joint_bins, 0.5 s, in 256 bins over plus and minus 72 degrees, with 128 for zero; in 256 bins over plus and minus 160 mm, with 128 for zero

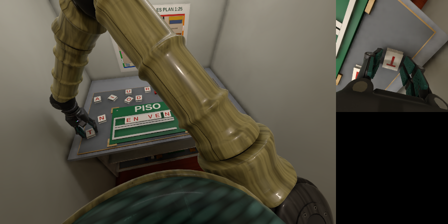R joints 128 -15 34 93 -30 -39 53, 677 195 42, 0 -1 -100, -7 100 -1, 57. Torso joints 632. Head -25 48. Camera 121 -33 649, 61 -28 -74, -42 -91 0

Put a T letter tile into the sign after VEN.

127 127 127 127 128 128 128 91 128 128 128
